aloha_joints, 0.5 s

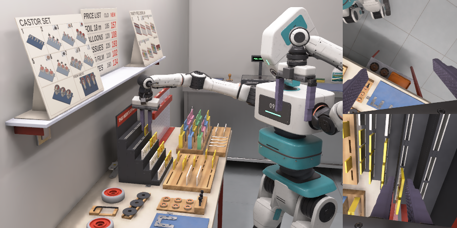R joints 108 43 -106 53 -88 101 -43, 558 -462 203, -8 -20 -98, 78 -63 6, 22. L joints 163 49 -122 93 -44 115 -139, 330 300 444, 0 0 -100, 0 100 0, 128. Torso joints 383. Base. Camera 1277 1258 807, -43 -86 -27, -89 45 -1
[2.851, 0.861, -2.126, 1.629, -0.766, 2.013, -2.418, 1.00, 1.881, 0.746, -1.851, 0.927, -1.542, 1.765, -0.751, 0.17, 0.383, 0.000, 0.000, 0.000]

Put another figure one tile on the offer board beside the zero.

[2.852, 0.860, -2.125, 1.630, -0.765, 2.013, -2.416, 1.00, 1.941, 0.755, -1.831, 0.955, -1.530, 1.834, -0.739, 0.17, 0.383, 0.000, 0.000, 0.000]
